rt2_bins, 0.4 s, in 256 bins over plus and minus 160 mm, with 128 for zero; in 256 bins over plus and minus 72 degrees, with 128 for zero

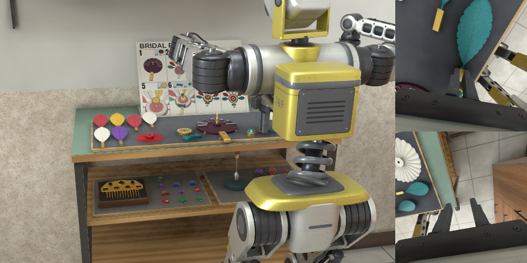R 413 -355 163, 0 0 -100, 0 -100 0, 38. L 376 -49 29, 0 0 -100, -99 -17 0, 8. Base. Camera -1064 510 561, 92 -21 -34, -22 -98 1

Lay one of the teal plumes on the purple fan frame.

0 128 128 128 128 128 128 167 128 128 134 128 128 128 255 128 128 128
